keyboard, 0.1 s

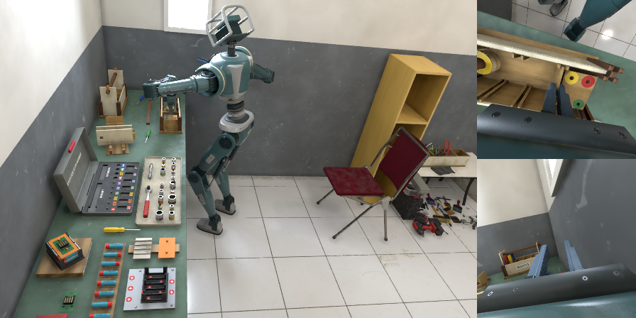R -185 855 2493, -97 -20 10, 10 0 99, 31. L -307 1042 2003, 0 100 0, 18 0 -98, 5. Base. Camera 1143, 6 56 83, 99 -11 0

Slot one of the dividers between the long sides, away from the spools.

L> z15
